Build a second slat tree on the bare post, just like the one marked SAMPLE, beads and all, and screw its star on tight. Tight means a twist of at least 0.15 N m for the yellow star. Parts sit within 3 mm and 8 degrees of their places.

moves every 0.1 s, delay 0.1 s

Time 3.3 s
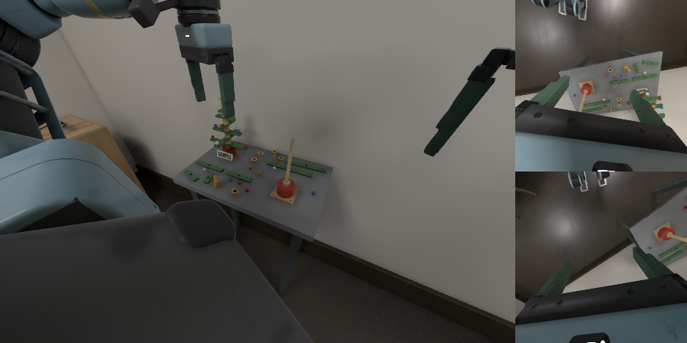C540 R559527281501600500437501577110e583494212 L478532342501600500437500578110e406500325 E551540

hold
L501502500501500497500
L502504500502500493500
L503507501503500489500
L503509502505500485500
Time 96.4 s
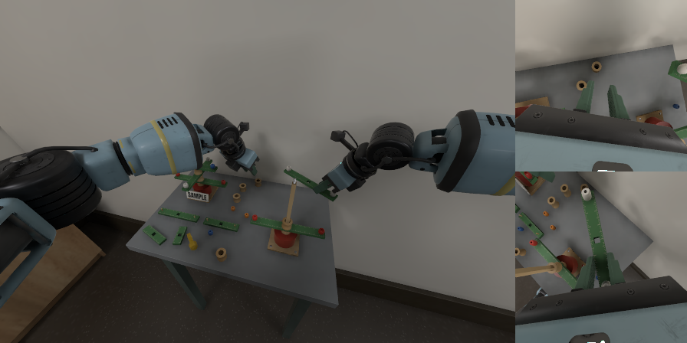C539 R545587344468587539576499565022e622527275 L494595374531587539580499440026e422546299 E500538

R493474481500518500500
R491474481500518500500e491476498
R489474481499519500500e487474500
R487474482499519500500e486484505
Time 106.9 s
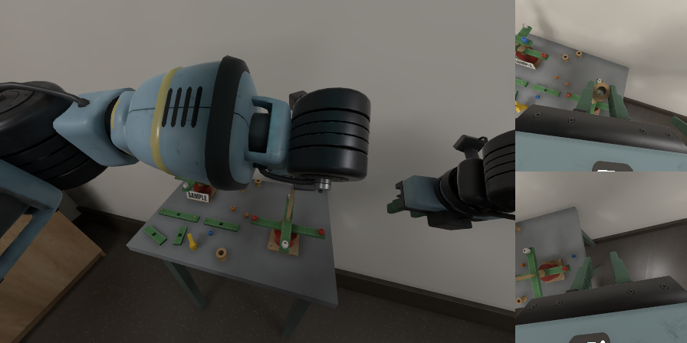C539 R578574312513587547597499476033e639530250 L521558328509571570599500488026e440524297 E500538

L500511500
L500510500
L500509500
L500507500
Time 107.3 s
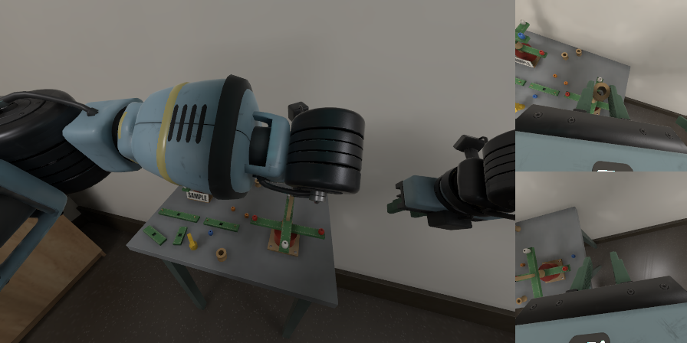C539 R578574312513587547597499476033e639530250 L521563327509571570599500488026e440526298 E500538

L500508500
L500512500
L500519500
L500525500
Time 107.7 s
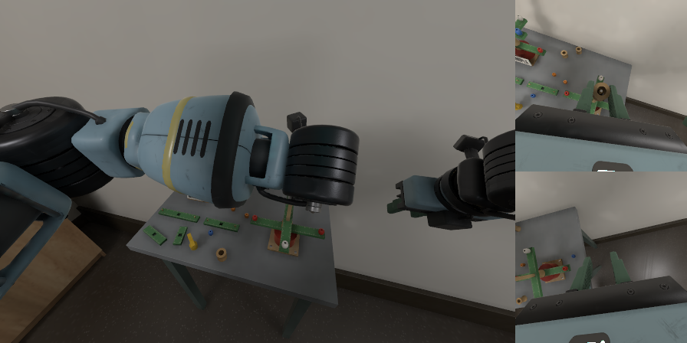C539 R578574312513587547597499476033e639530250 L521567327508571570599500488026e440528298 E500538

L500529500
L500532500
L500533500
L500532500e501516502
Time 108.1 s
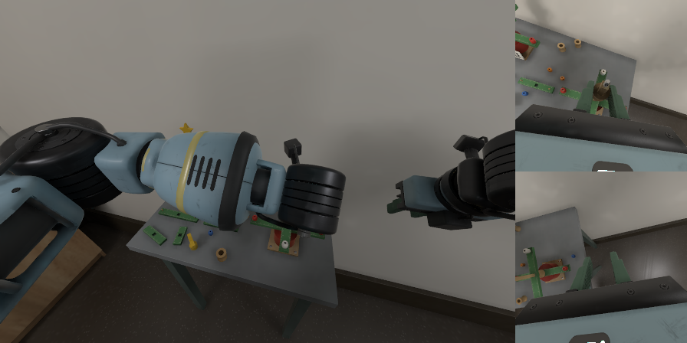C539 R578574312513587547597499476033e639530250 L521579328508571570599500488026e441535299 E500538

L500531500e503512501
L500529500
L500521500
L500513499
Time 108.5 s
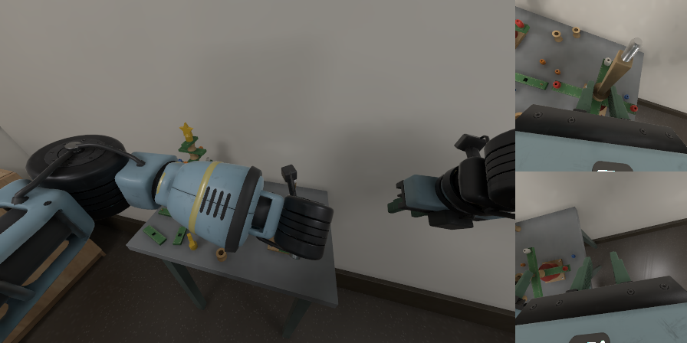C539 R578574312513587548597499476033e639530250 L521593328508571570599500488026e442542300 E500538

L500505500
hold
L500500500
hold
L500500500500500500512
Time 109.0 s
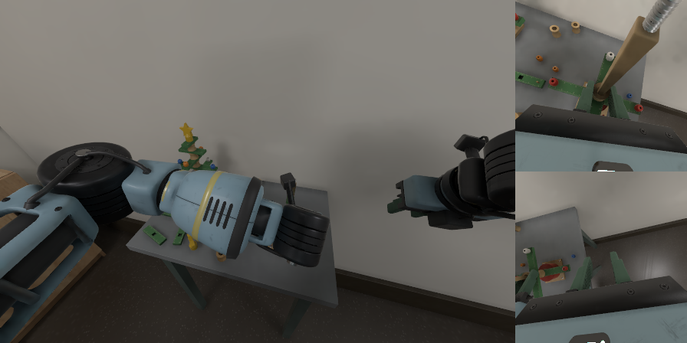C539 R578574312513587547597499476033e639530250 L521596328508571570599500488026e442544300 E500538

hold
hold
hold
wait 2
L499491493
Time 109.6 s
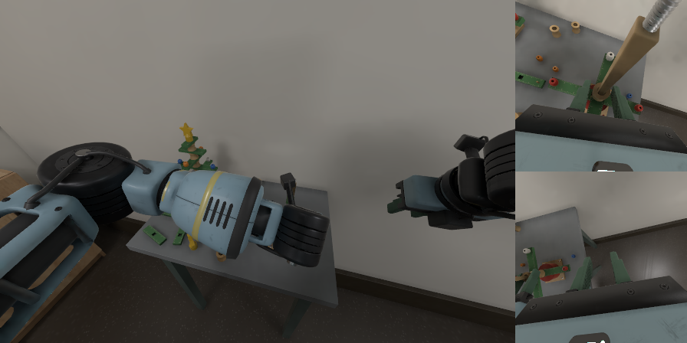C539 R578574312513587547597499476033e639530250 L521597328508571570599500488038e442544300 E500538

L497482486499500500500
L493476482498500500500
L489477482497500501497
L484486488497500501500
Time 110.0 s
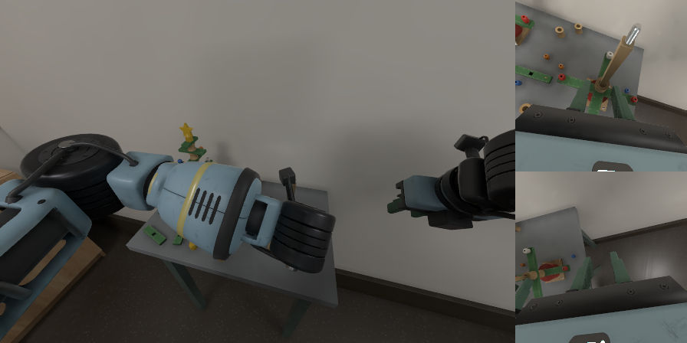C539 R578574312513587547597499476033e639530250 L519588321509572568599500488038e440540300 E500538

L479497495496500501500
L469508503495500501500
L462516508494500501497e458507497
L457519510494500500500e455506493
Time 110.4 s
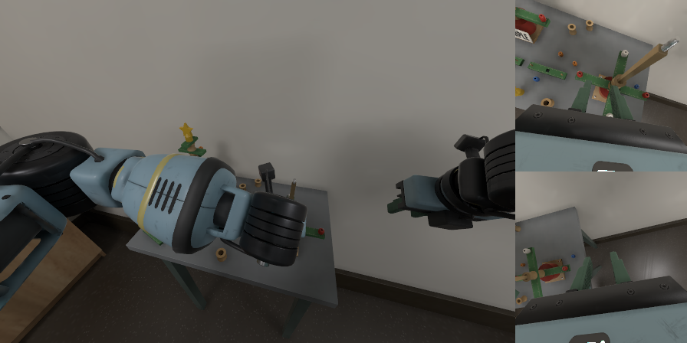C539 R578574312513587547597499476033e639530250 L508589320508577564599500488032e430539300 E500538

L455518511494499501500
L454518511494500501500
L455518511494500501500
L455518511495500501500e457506482
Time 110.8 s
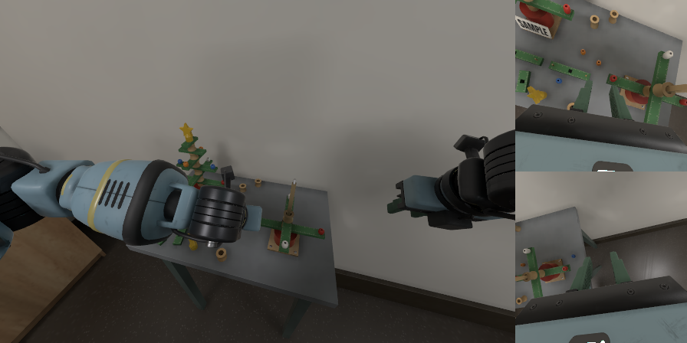C539 R578574312513587548597499476033e639530250 L488597325507582556599500488032e410543295 E500538

L456519512495500501500e462505481
L459522512495500500500e465508480
L464525511496500500500
L476523508
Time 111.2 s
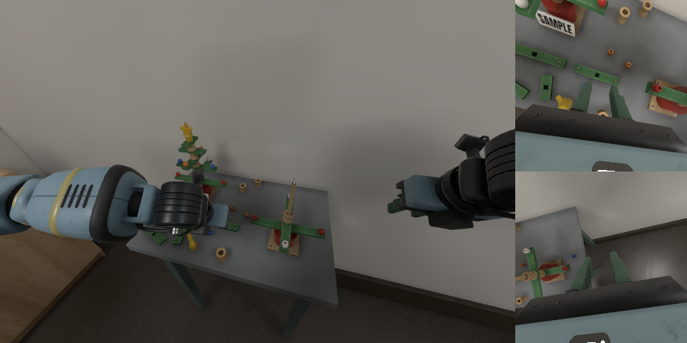C539 R578574312513587548597499476033e639530250 L469606330507586550599500488032e393546287 E500538

L488520504
L495511502
L499504500
L500500500
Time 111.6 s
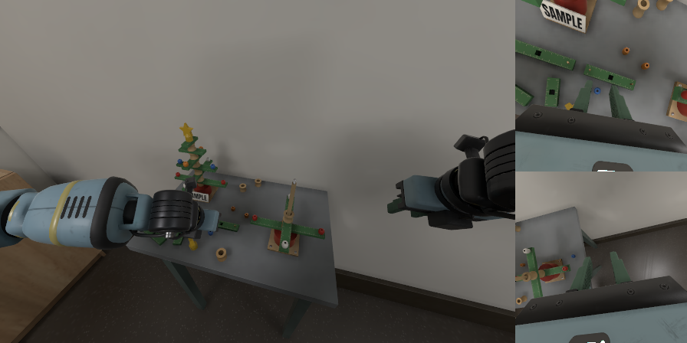C539 R578574312513587547597499476033e639530250 L463613331506587549599500488032e388550283 E500538

hold
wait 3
L501499500
hold
hold
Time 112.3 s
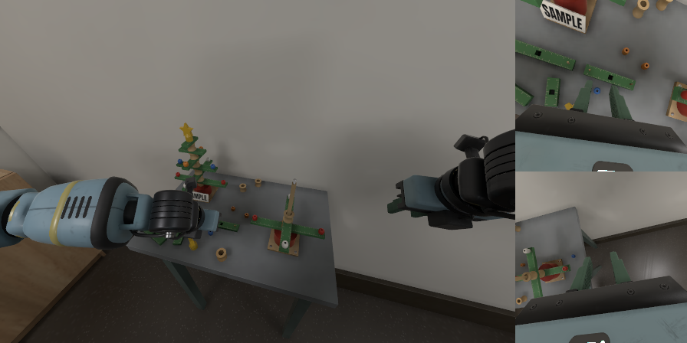C539 R578574312513587547597499476033e639530250 L464613331506587549599500488032e388550283 E500538

hold
L499509500
L498518500
L498521500
L499519500e503507501
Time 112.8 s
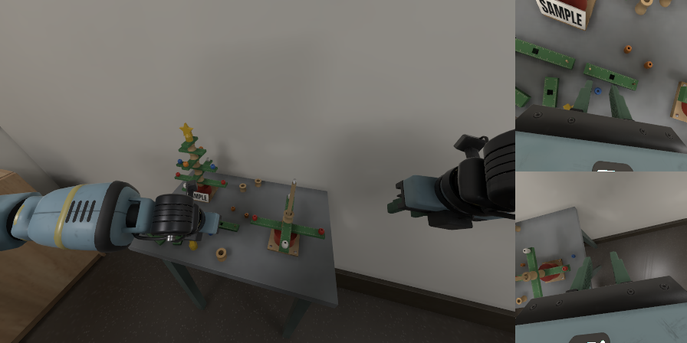C539 R578574312513587547597499476033e639530250 L463617331506587549599500488032e388553283 E500538

L500513500
L500507500
L500504499
hold
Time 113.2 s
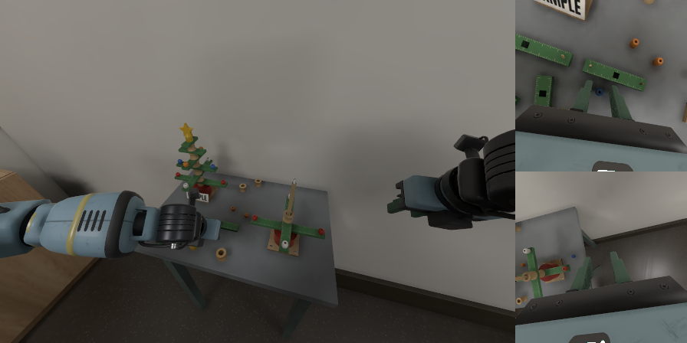C539 R578574312513587547597499476033e639530250 L463623331506587549599500488032e388555283 E500538

hold
L500500500500500500468
hold
hold
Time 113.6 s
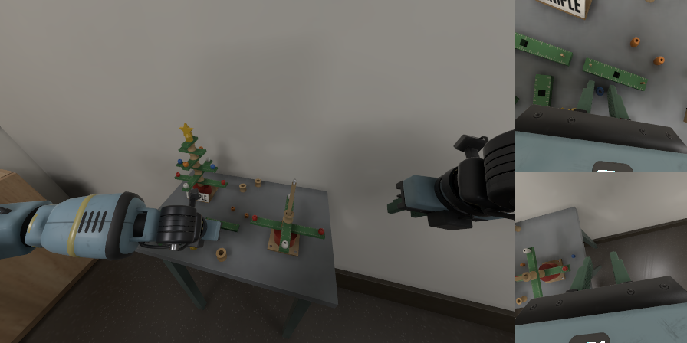C539 R578574312513587547597499476033e639530250 L463623331506587549599500488015e388555283 E500538

hold
hold
hold
L496491502
L490483505
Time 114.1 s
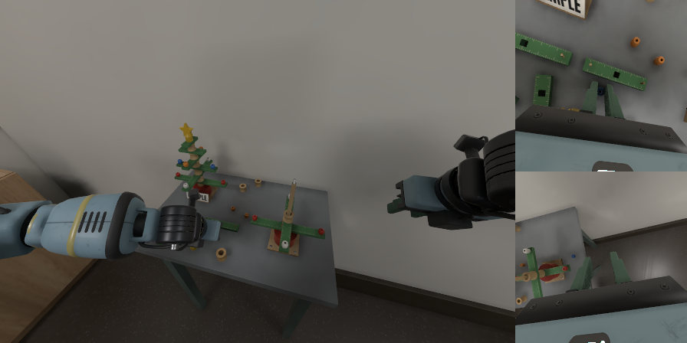C539 R578574312513587547597499476033e639530250 L463623331506587549599500488014e388555283 E500538

L480482509
L470486514
L462489518e478489481
L458492519e479490480
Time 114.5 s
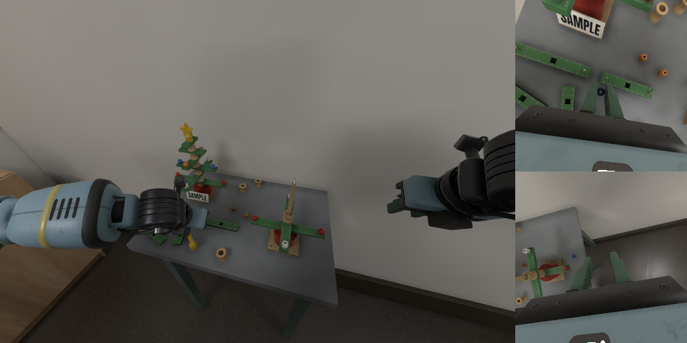C539 R578574312513587547597499476033e639530250 L452615336506587549599500488014e382551279 E500538

L457493520e482493481
L457493520
L457493520
L457495519
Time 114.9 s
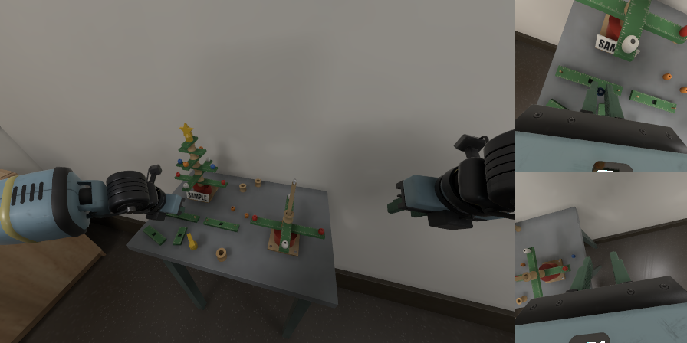C539 R578574312513587548597499476033e639530250 L433612345507587549599499488014e374548270 E500538

L462499517
L469504514
L479510510
L489513505
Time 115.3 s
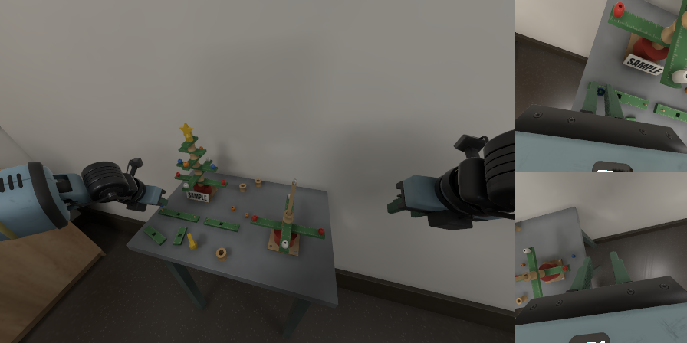C539 R578574312513587547597499476033e639530250 L418613352507587549599499488014e370548264 E500538

L496510502
hold
L500500500
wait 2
L500502500e500497500
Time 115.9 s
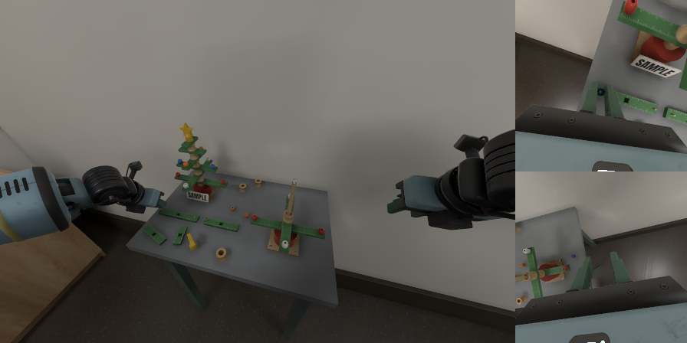C539 R578574312513587547597499476033e639530250 L416616353507587549599499488014e370550264 E500538

L499504499
L499504499
L500505500
L500505500
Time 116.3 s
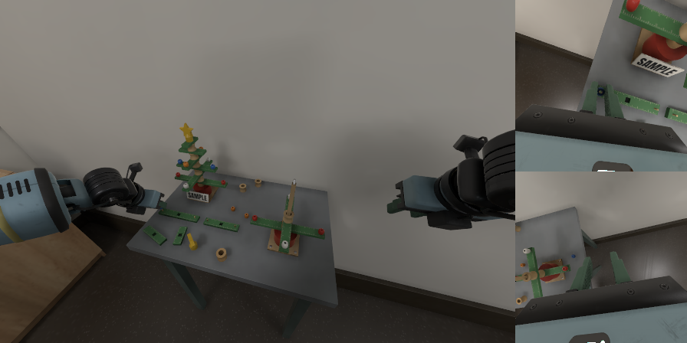C539 R578574312513587547597499476033e639530250 L415617352506587549599500488014e370550264 E500538

L500505500
L500506500
L500506500
L500504500
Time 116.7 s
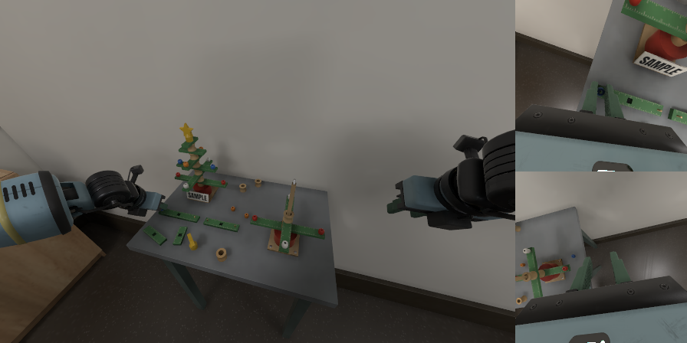C539 R578574312513587547597499476033e639530250 L415620353506587549599500488014e370551265 E500538

hold
hold
hold
L500500500500500500512
hold
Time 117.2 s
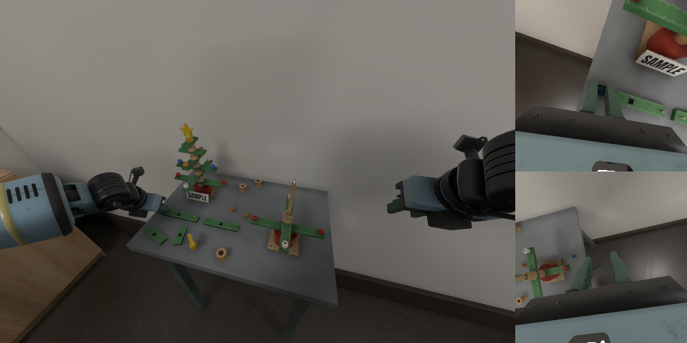C539 R578574312513587547597499476033e639530250 L415621353506587549599500488014e370551265 E500538

hold
hold
hold
hold
L501497499500504500500
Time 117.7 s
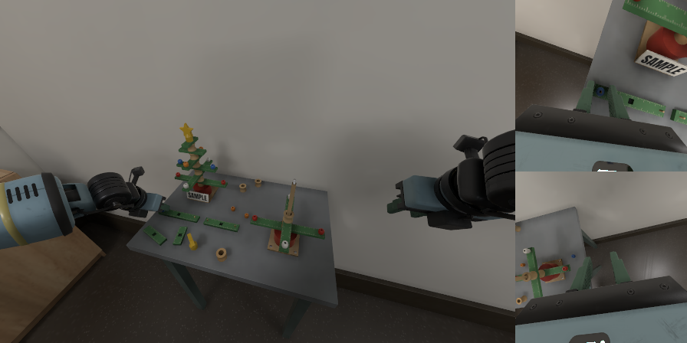C539 R578574312513587547597499476033e639530250 L415621353506587549599500488026e370551265 E500538

L501494497500509500500
L501492497500513500500
L502493497500516500500
L503493498500518500500
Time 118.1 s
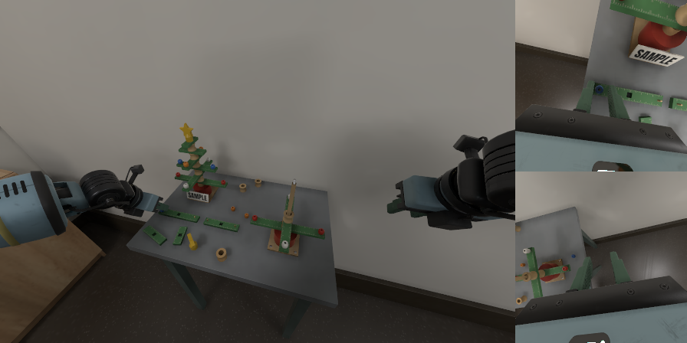C539 R578574312513587547597499476033e639530250 L416618351514587548596500473026e369550263 E500538

L504493498500518500500
L504493498500518500500
L503494499500519500500
L504496499500519500500
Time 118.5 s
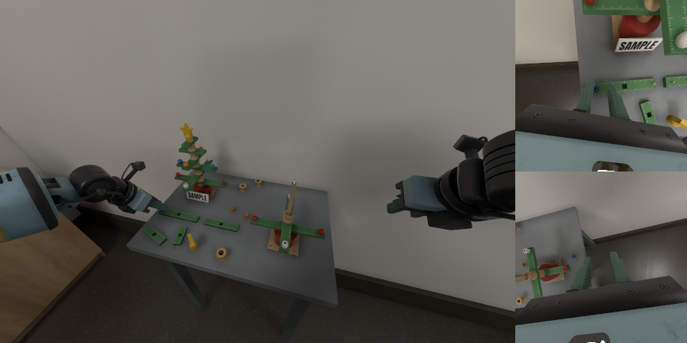C539 R578574312513587547597499476033e639530250 L418615351527587542585500447026e368550262 E500538

L504496500500518500500
L504496500500518500500e503499505
L505496499500519500503e504499506
L505496499500519500500e505501507
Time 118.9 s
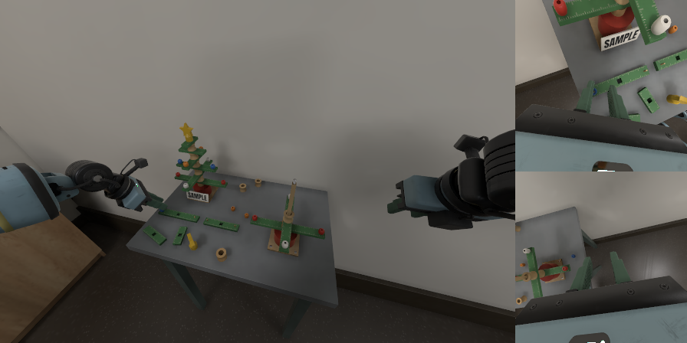C539 R578574312513587547597499476033e639530250 L420613350537587533566500425026e369549263 E500538

L504496500500519500503
L503497500500519500500
L503497499500518500500
L504497499500518500500
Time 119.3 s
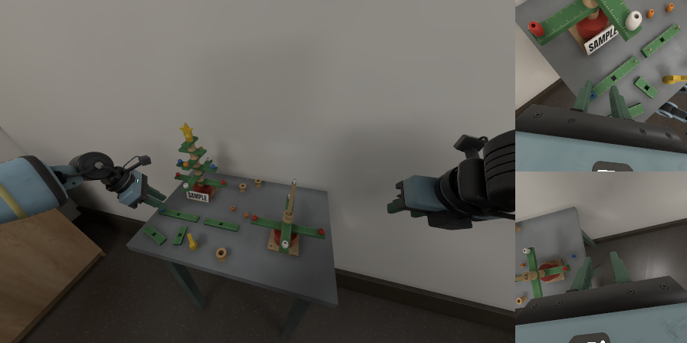C539 R578574312513587547597499476033e639530250 L421611350546586521542500409032e371551266 E500538

L504496500500518500505
L503496499500518500500
L503496499500519500500
L503499499500519500500
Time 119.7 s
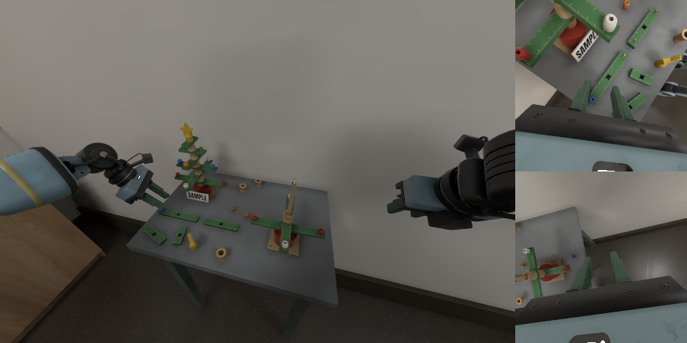C539 R578574312513587547597499476033e639530250 L423609350550586508515500401037e375552271 E500538

L503502500500518500500
L502504499500517500500
L502506499500517500500
L501507499500514500500
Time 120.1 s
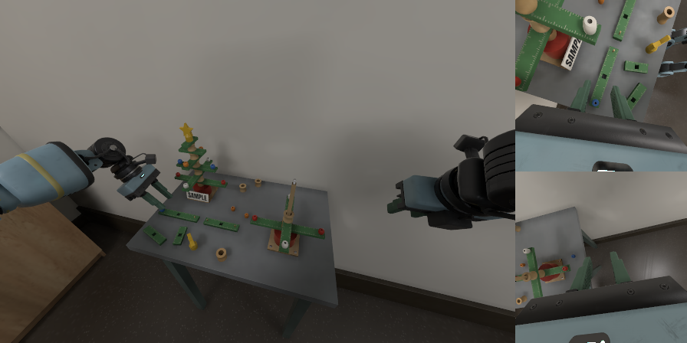C539 R578574312513587547597499476033e639530250 L424611349550586492484500401037e382554279 E500538

L500507499500509500500
hold
L500501500500501500500
hold
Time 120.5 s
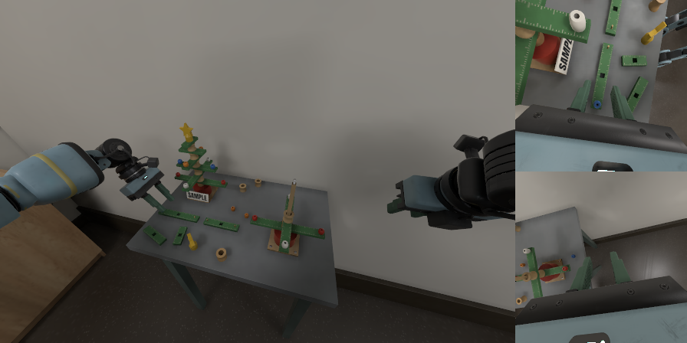C539 R578574312513587547597499476033e639530250 L424613349550586488476500403037e385555280 E500538

hold
L499509500
L498518499
L499520499
L499518500
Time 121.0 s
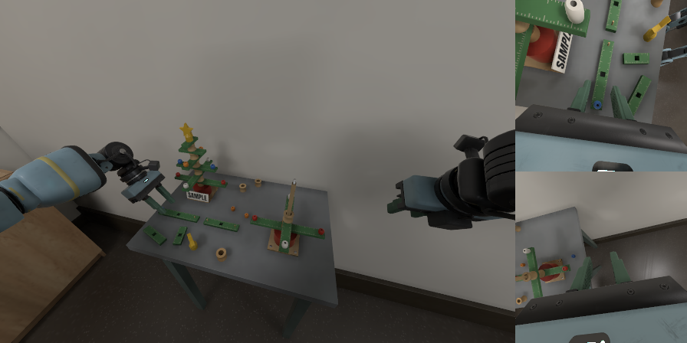C539 R578574312513587547597499476033e639530250 L424617349550586488476500403037e385557280 E500538

L500513500
L500508500
hold
L500501500
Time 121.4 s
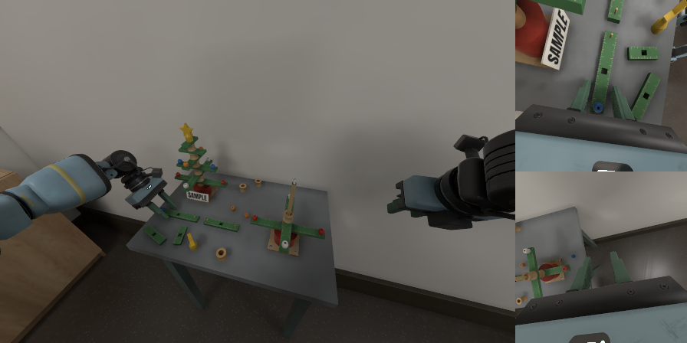C539 R578574312513587547597499476033e639530250 L424623349550586488476500403037e386560281 E500538

L500500500500500501463
L500500500
hold
hold
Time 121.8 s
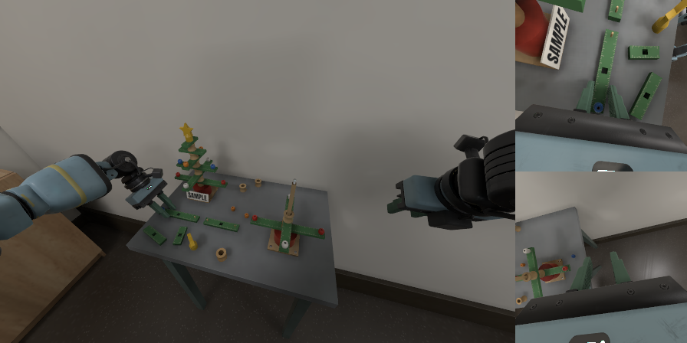C539 R578574312513587547597499476033e639530250 L424623349549586488476500403023e386559281 E500538

hold
hold
L501487500e497490499
L502473499
L506460498
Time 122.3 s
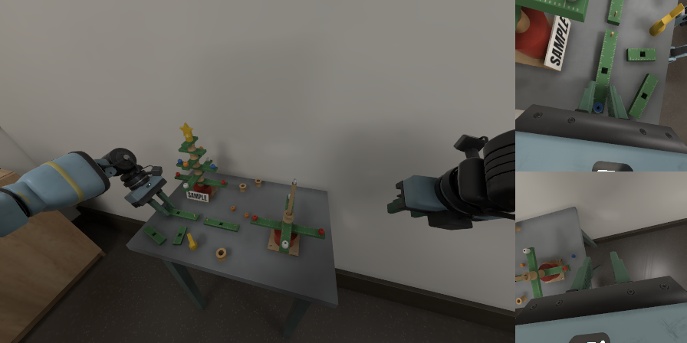C539 R578574312513587547597499476033e639530250 L424617349549586488476500403023e385556280 E500538

L511453496
L519451493
L527455490
L533460488
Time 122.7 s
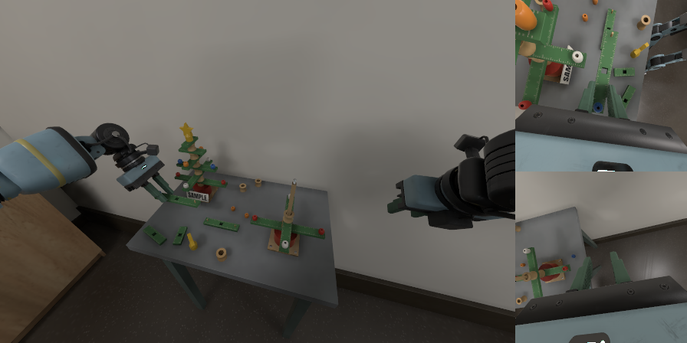C539 R578574312513587547597499476033e639530250 L431599346549587488476500403023e383549279 E500538

L538465487e502482501
L543470487e506483504
L545473487e509486506
L545474489
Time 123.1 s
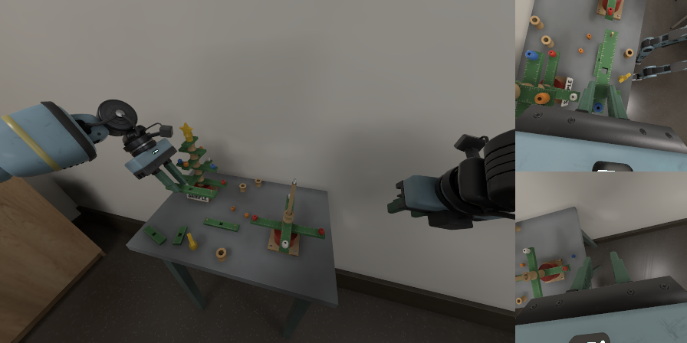C539 R578574312513587547597499476033e639530250 L448584341548587488476500403023e384541280 E500538

L545472491
L544470494
L543467496
L543468496
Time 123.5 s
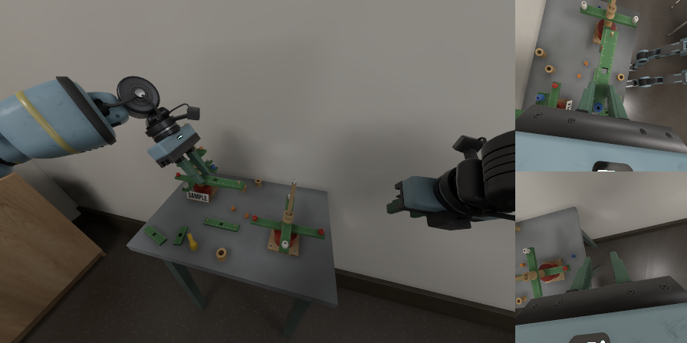C539 R578574313513587547597499476033e639530250 L468571337549587487476500403023e391536285 E500538

L544471494e529479512
L546474491
L547477489
L549480487
